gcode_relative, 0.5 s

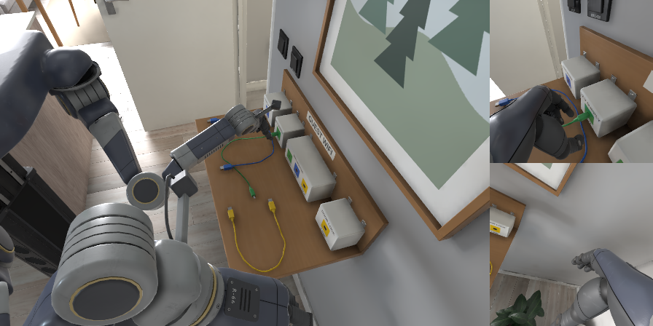R 547 -257 347, 0 0 -100, 100 0 0, 96, tips 15 -12 123, 21 106 124, 4 106 125, -13 107 122, -28 104 102. L 567 371 82, 49 13 -86, 25 -97 0, 20, tips 15 -23 124, 15 -72 126, 6 -43 74, -10 -40 66, -21 -39 59. Base. Camera 543 -344 766, -5 64 -77, 100 8 0

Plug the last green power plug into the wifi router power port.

T1 G91 G1 X-0.1 Y-0.3 Z0.0
T2 G91 G1 X-14.4 Y-52.5 Z2.4 A-0.6 B0.5 C-20.3 S19.5
